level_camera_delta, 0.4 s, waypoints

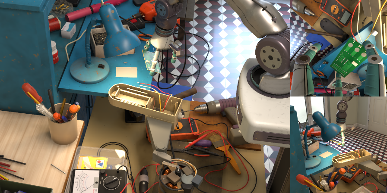R 86 1032 1285, -8 99 8, -98 -6 -18, 108, tips 0 -52 126, 56 33 124, -56 32 124. Camera 1103, 3 68 73, 100 -4 0

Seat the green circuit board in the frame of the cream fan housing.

R477491417513424502486t500499500i485491504m516490504
